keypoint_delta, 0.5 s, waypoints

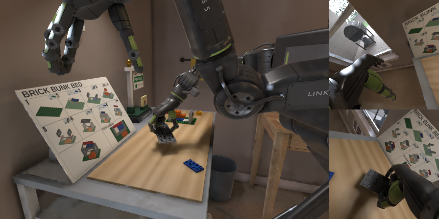R -4 280 667, 0 100 -1, -95 0 -30, 36, tips 15 12 112, 15 81 113, 7 45 66, -10 42 59, -22 41 53. L -101 11 301, 0 100 0, 100 0 9, 96, tips 15 12 123, 21 -106 124, 4 -106 125, -13 -107 122, -28 -104 102. Base. Camera 348, 0 27 96, 100 0 0

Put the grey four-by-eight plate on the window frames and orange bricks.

R540483626478500509522499489t500512498i502488497m500500498r500501498l501500498 L500500500 B500500500
